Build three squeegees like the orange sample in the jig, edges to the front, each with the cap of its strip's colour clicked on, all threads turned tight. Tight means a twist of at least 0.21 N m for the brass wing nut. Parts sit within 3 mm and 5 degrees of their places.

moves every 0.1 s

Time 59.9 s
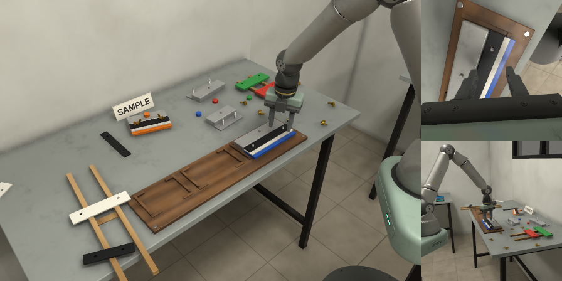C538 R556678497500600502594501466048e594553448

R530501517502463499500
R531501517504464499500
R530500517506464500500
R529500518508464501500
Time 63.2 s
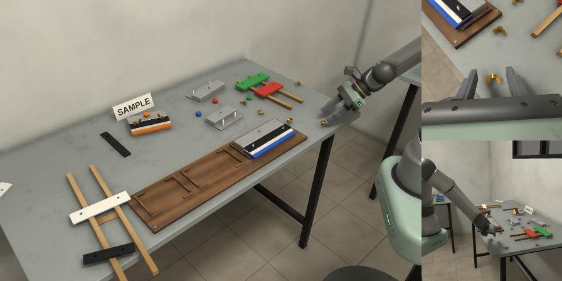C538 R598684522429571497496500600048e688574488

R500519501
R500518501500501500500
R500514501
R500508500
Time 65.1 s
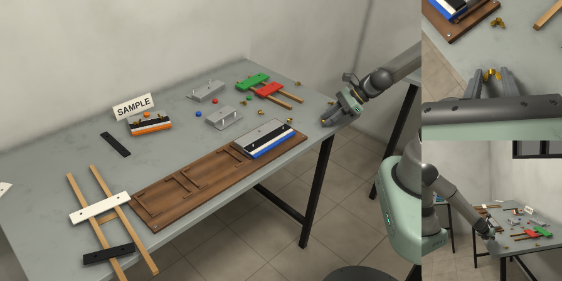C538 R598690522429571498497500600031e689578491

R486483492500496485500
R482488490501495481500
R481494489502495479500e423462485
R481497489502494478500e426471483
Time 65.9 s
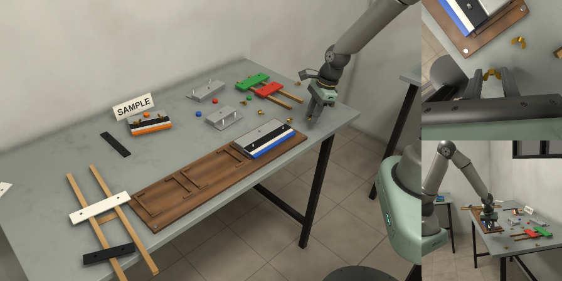C538 R582682514483599497481500598031e632552478

R477494488506494473500e451504489
R474493488508493470500e448509492
R472491487509492468500
R470490487510492468500
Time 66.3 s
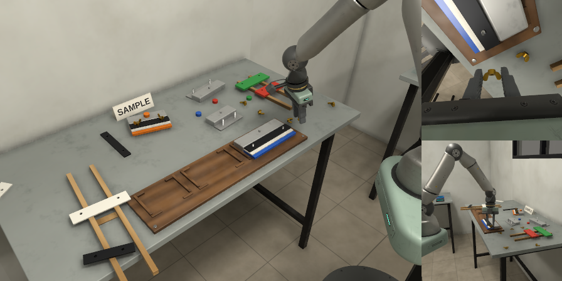C538 R573679510521597506472500596031e609555474

R472490488511492470500
R475493489510493474500
R479499490508494479500
R487505494506496486500
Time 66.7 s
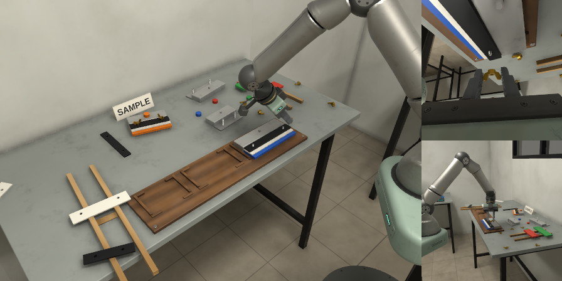C538 R560675504560575526460500592031e586567471

R494510497503498493500
R499509499
hold
hold
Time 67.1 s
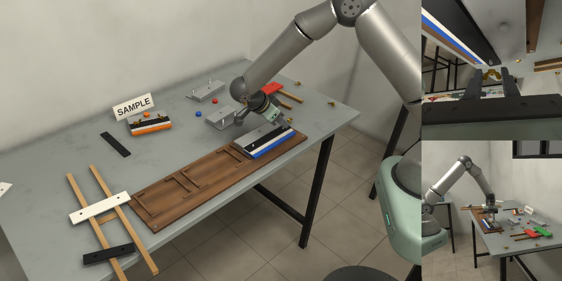C538 R559678504564571529459500591031e581571470

hold
R499504500
R499506500
R499506500
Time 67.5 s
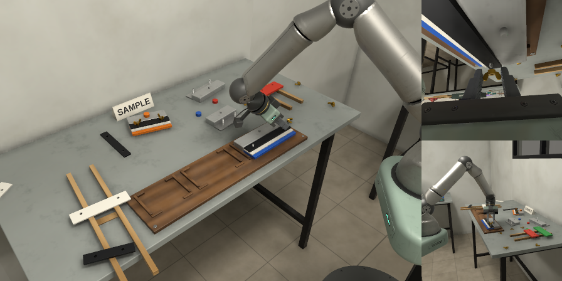C538 R558680504564571529459500591031e581572471

R500505499
R500504500
R500504500
hold
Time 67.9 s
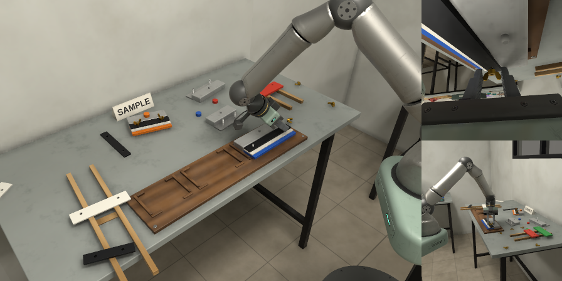C538 R558682504564571529459500591031e580573471

hold
hold
R500499500500500500513
hold
hold
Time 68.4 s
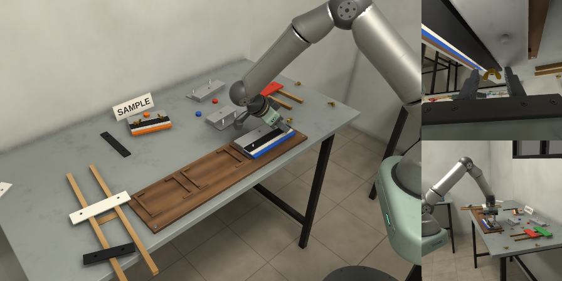C538 R558682504564571529459500591044e580573471

hold
R499499500498500503500
R497499499496500510500
R496499498492500518500
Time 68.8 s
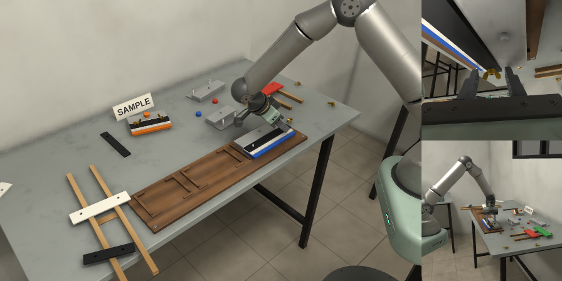C538 R558681503559576527459500591044e583570471

R495498497488500525500
R494498497486500530500
R493498497486500531500
R493498497487500528500
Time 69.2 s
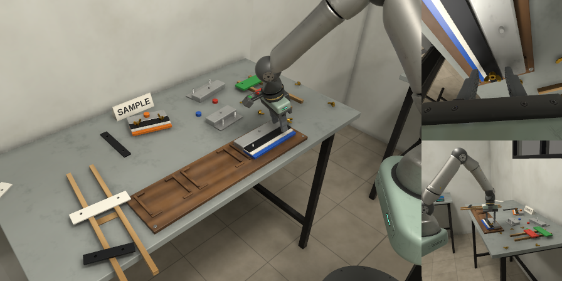C538 R555681502522597510458500591044e602559474

R495499498490500522500
R496500502494500513460
R494500508497500505460
R494500512499500502465
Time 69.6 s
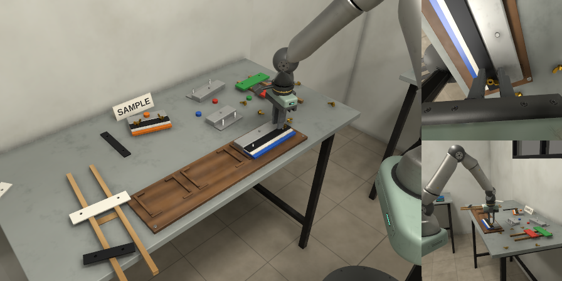C538 R553680503500600500459500591005e611557478

R497500513e502505510
R500500510
R500501505
hold
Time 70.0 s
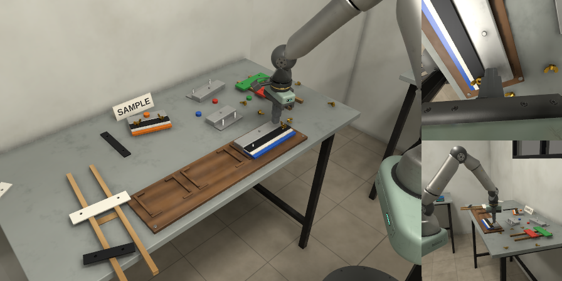C538 R552681507500600500459500591000e612558481

hold
hold
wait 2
R514500505500493499500
R527500510500485499500
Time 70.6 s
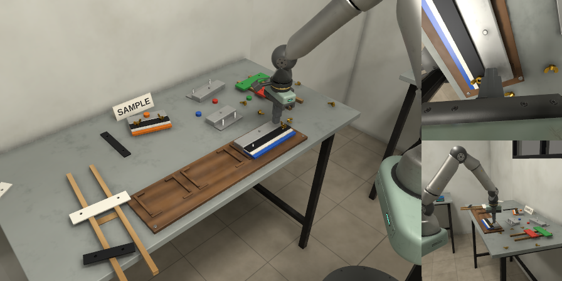C538 R554681508500600500455500589000e613558481

R525500506500482500500
R515500498500483500500
R512500487500489500500
R514500480500495500500
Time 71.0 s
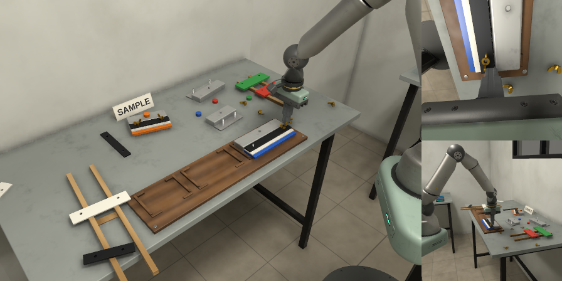C538 R562680507500600500435500576000e619556481

R509500480
R498500484
R486501485
R479501484
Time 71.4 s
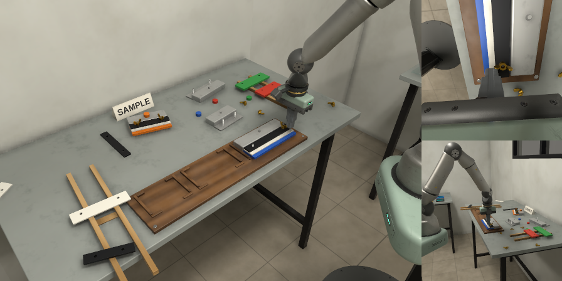C538 R562680500500600501434499576000e618554477

R480500491
R484500502
R484500514
R484500520
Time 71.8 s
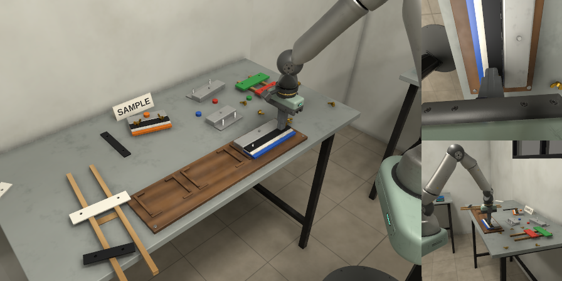C538 R555681500500600500434500575000e614556479

R491500520
R503500516
R513500515
R520500516
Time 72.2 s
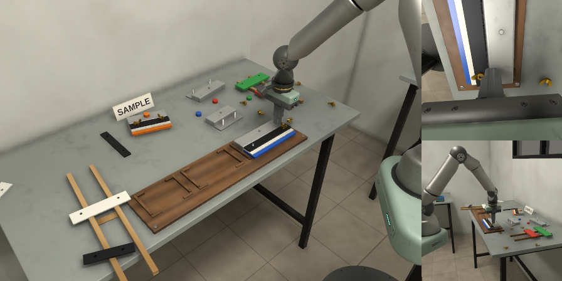C538 R555681507500600500434500575000e614558482

R520500509
R516500498
R516500486
R516500480
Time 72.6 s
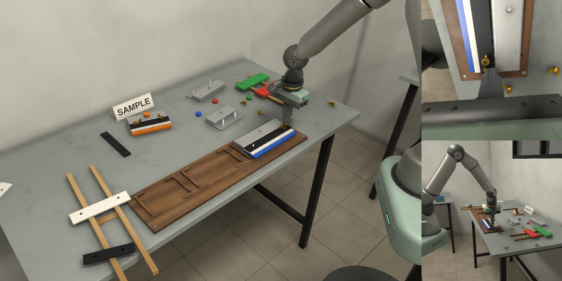C538 R562681507499600500434499575000e619556480

R509501480
R498501484
R486500484
R479500484e490504501
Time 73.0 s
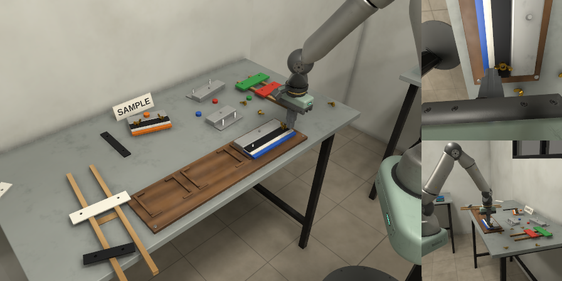C538 R562681500500600500435500576000e618554477

R479500491
R484500502
R485500513
R485500520
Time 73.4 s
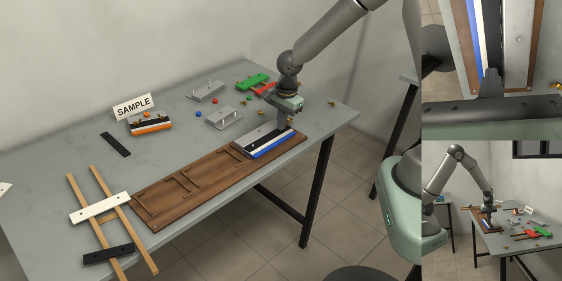C538 R555681500500600500434500575000e614557479

R492500521
R502501517
R513500515
R520500515
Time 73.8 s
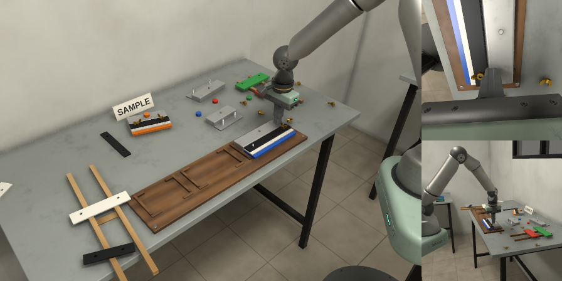C538 R555681507500600500434500575000e615559483

R520500509
R516500498
R515500487
R516500480
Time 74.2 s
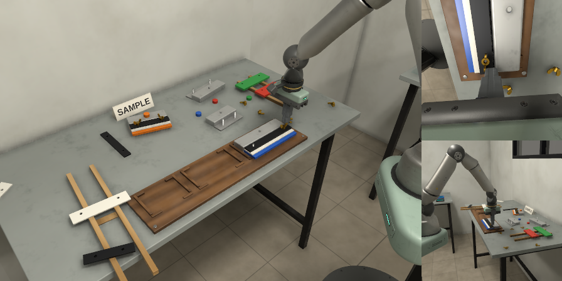C538 R562681507499600500434499575000e619556481

R510501480
R498500483
R486500485
R479500485
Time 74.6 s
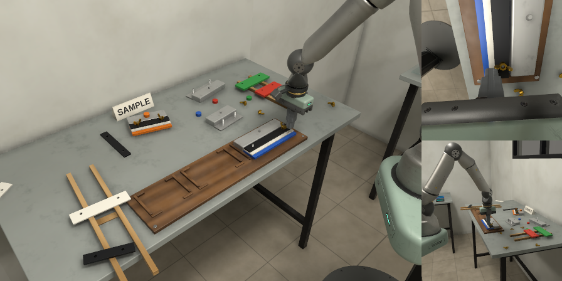C538 R562681500500600501435500576000e618554477

R480500491
R484500501
R485500513
R485500520
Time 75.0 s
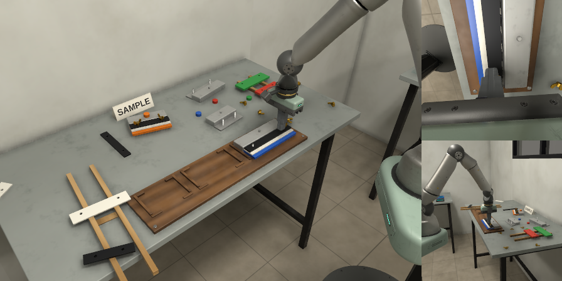C538 R555681500500600500434500576000e614557479

R491500520
R502501516
R513500515
R520500516
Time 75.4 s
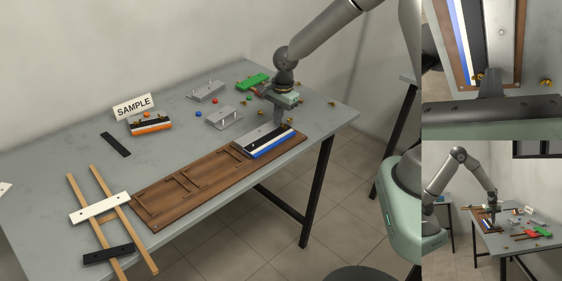C538 R555681507500600500434500575000e615559483

R520500510
R516500498
R515500486
R516500479
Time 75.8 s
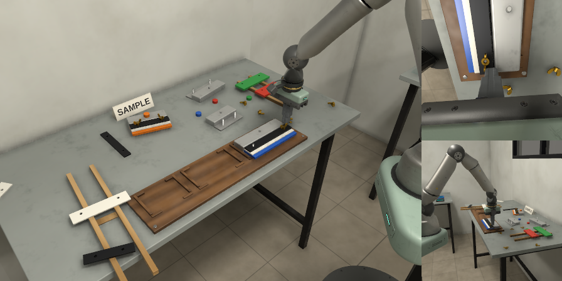C538 R562681507499600500434499575000e619556481

R510501480
R498500484
R486500485
R479500485
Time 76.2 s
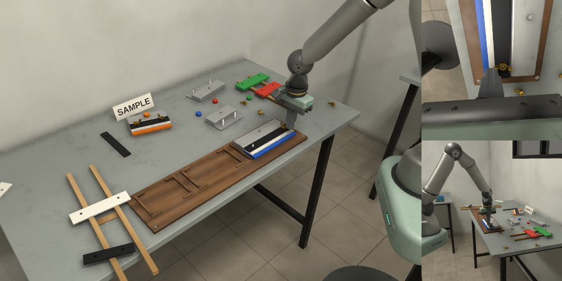C538 R563681501500600500434500576000e618554477

R480500491
R485501499
R492500503
R496500501
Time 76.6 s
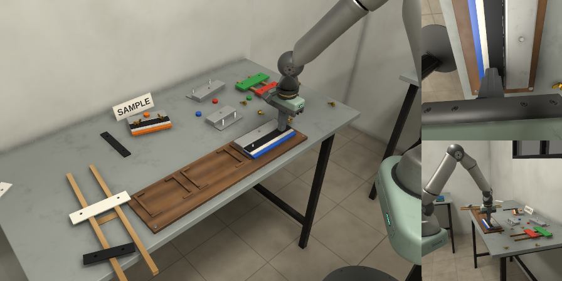C538 R556681498500600500434500575000e614556478

R499500500
hold
R500500500500500500540
R500500500500500500540
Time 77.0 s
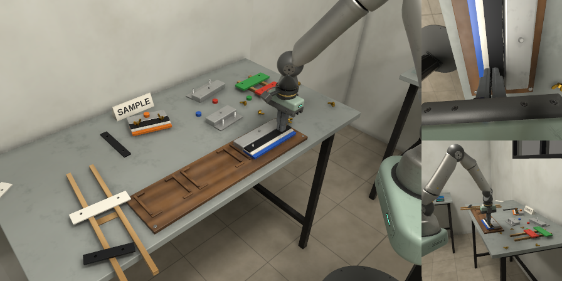C538 R556681498500600500434500575018e614556478

R500500501500500500540
hold
R500500501500503500500
R500500506500522500500e498501500
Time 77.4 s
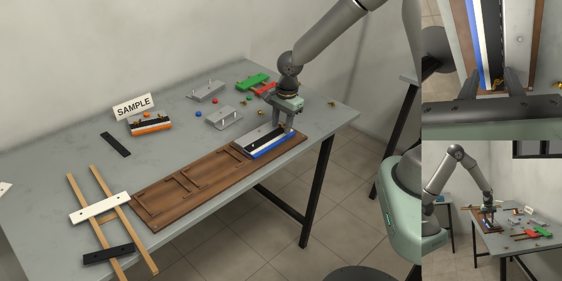C538 R556681499500600500439500580042e614556478

R501500511500542500500
R504501512500551500500
R506500509500550500500
R506500506500538501500
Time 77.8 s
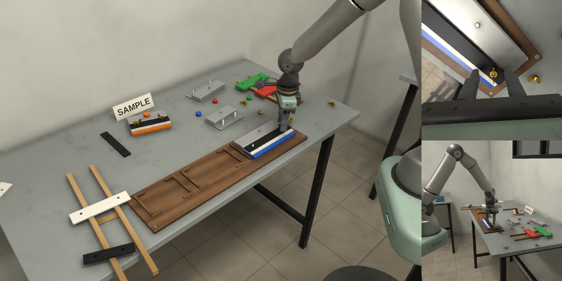C538 R557681503500600500501500600042e611555475

R505500503500525501460
R503500501500512500460
R500501499500503499472
R500501500
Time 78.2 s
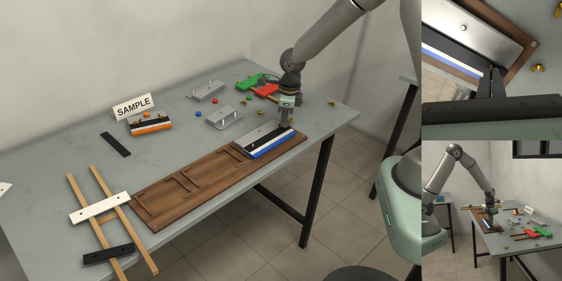C538 R558681504500600500524500597002e610555473

R500501500500502500500
R500501500500512500500
R500501500500524500500
R500501500500537500500
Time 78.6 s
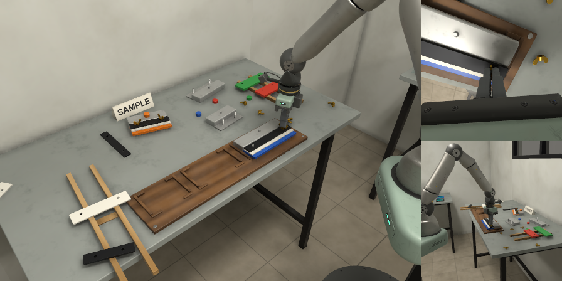C538 R559681504500600500549500587002e609554472

R500501500500546500500
R500501500500550500500
R500501500500552500500
R500501500500552501500e492500491
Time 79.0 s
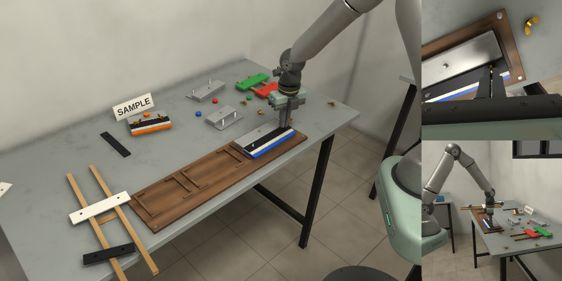C538 R558681504500600500596500529002e605554467

R500501500500551501500
R500501500500543500500
R500501500500532500500
R500501500500518500500
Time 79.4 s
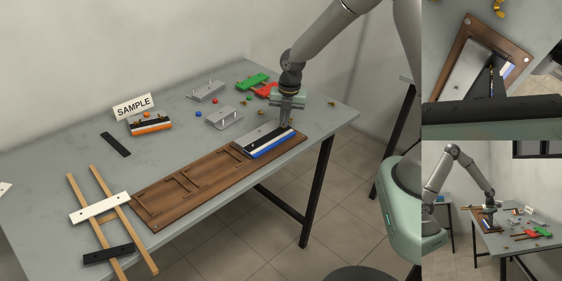C538 R559681504500600500597500475003e602554463

R500501500500507500500
hold
hold
R500501500500502500533
R500500500
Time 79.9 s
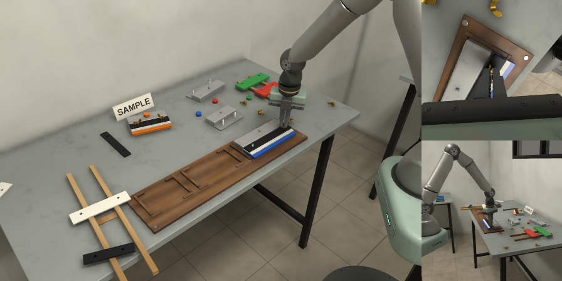C538 R559681504500600500596500472012e601554463

hold
R500500500500500500500
R500496501
R500490501500499500500
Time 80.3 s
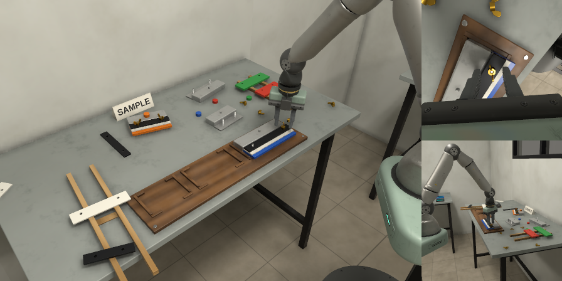C538 R559681504500600500596500471036e602553463

R499487505502493500512
R497488511506484499500
R496493516509476499500
R495499520511471499500
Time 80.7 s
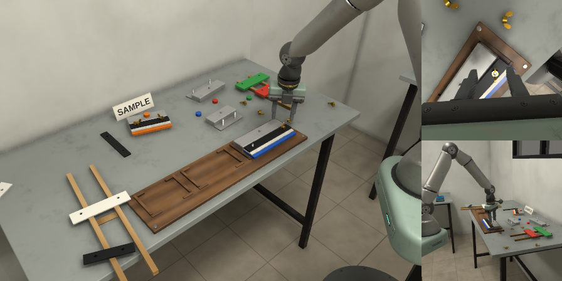C538 R558676507500600506599501488048e603552461

R494503523512468501500
R492504522512467502500
R492504521511467504500
R491504521511467505500
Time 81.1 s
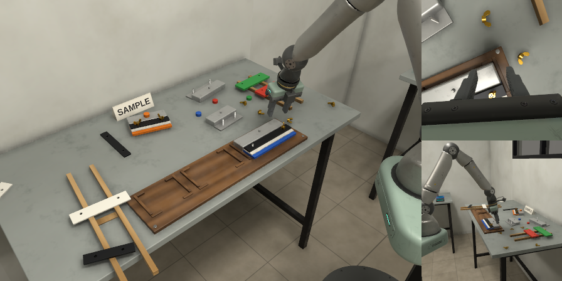C538 R554678518489597523590500543048e605552464

R492503521510467507500
R491504519509466508500
R492504519508467508500
R491503517506470509500
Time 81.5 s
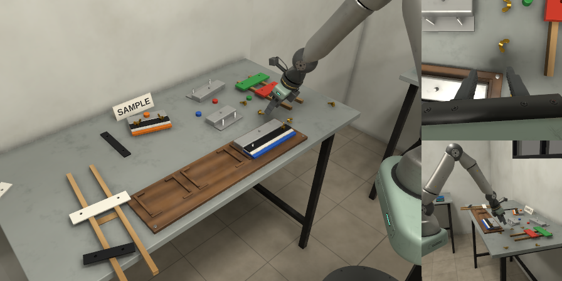C538 R550679527466591524558500582048e616555478

R492503515504471509500
R492503515503470510500e558535555
R492503514502470511500e563548556
R492502514501469512500
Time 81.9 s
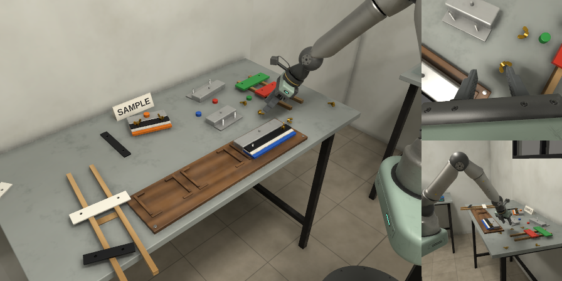C538 R547681533445583508515500599048e640570501

R493501515500468512500
R494502513499472511500
R496502509498477509500
R497501505499484506500
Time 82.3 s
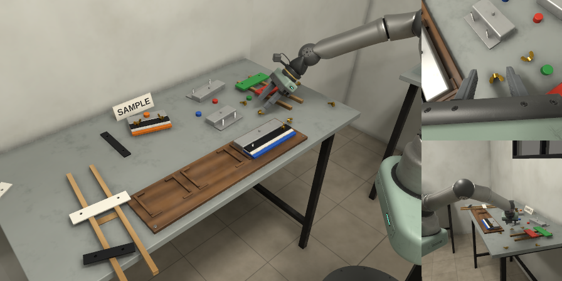C538 R544681538434573482473500596048e660602518

R498501503499491503500
R499501501499496501500
hold
hold
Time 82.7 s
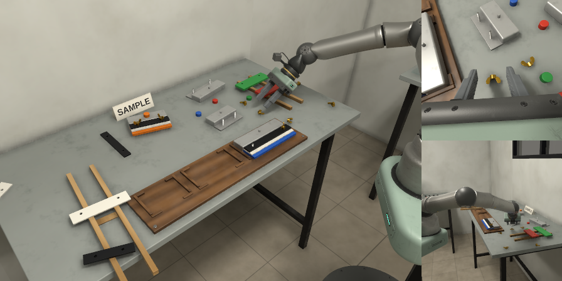C538 R544681540434571475465500594048e660608520

hold
R500505500
R500511500
R499518500
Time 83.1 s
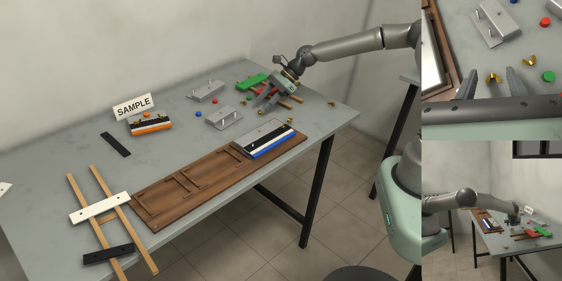C538 R544685540434571475465500594048e660609521

R499521500
R499518500
R500511500
R500506500
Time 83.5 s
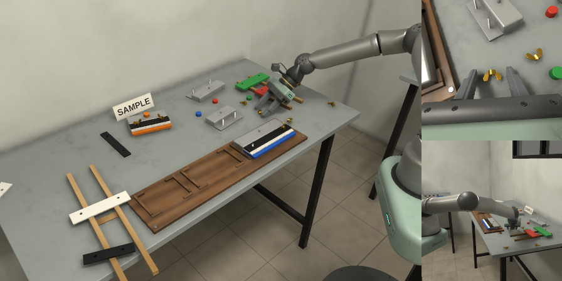C538 R543691539434571475465500594048e659614522

hold
hold
R500500500500500500460
R500500500500500500460
R500500500500500500460
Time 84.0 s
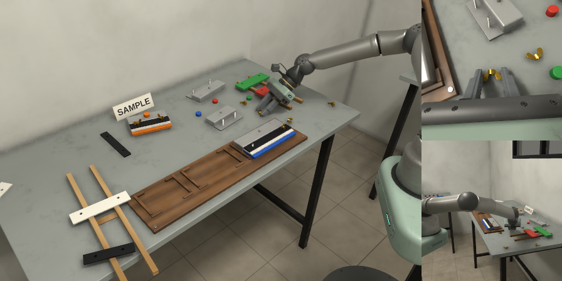C538 R543692539434571475465500594031e659614522

hold
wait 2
R500493500
R500483499
R499472494502499497500
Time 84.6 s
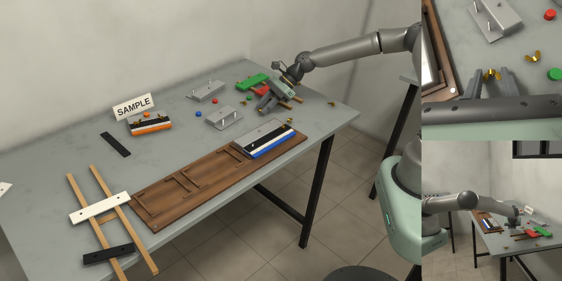C538 R543688539434571475465500594031e659611522

R497465488504499492500
R493471474507499482500
R492483462510499473500
R490494455512498468500e426433459
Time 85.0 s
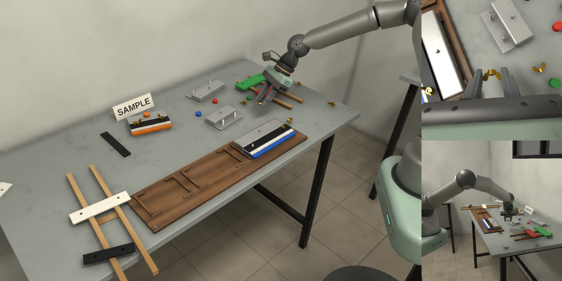C538 R541676528455587482463500593031e644584512

R491499453513499466500e421451456
R491501452514499466500
R491499452515498466500
R491498453515499465500
